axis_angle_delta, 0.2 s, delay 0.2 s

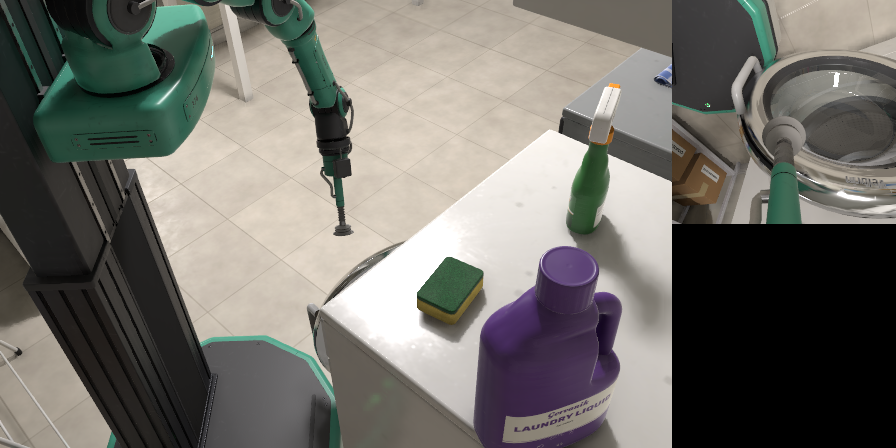R 308 226 639, 4 -45 -89, 91 38 -15, 40. Camera 419 -819 1648, -9 73 -68, 100 3 -9

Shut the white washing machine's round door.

position: 0.0 0.0 -3.8
